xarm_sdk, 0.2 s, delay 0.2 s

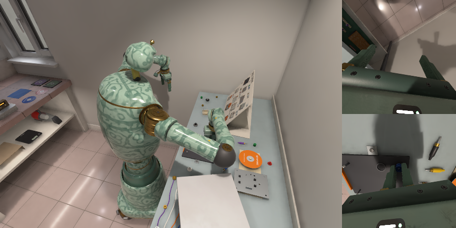R 407 -267 36, 0 1 -100, 86 -50 -1, 15. L 392 313 134, 1 0 -100, 0 100 0, 110. Base. Camera -106 -819 857, 33 71 -63, 89 -46 -5
right.set_servo_cartesian([407.5, -266.7, 35.6, -179.6, -0.2, 59.7])
right.set_gripper_position(113)
left.set_servo_cartesian([392.3, 312.5, 133.9, 179.9, 0.5, 180.0])
left.set_gripper_position(850)
base.move(0.0, 0.0, 0.0)

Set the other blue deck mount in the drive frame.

right.set_servo_cartesian([407.4, -266.7, 26.4, -179.7, -0.2, 59.7])
right.set_gripper_position(77)
left.set_servo_cartesian([392.3, 312.4, 134.0, 179.9, 0.5, 180.0])
base.move(0.1, 0.1, 0.0)
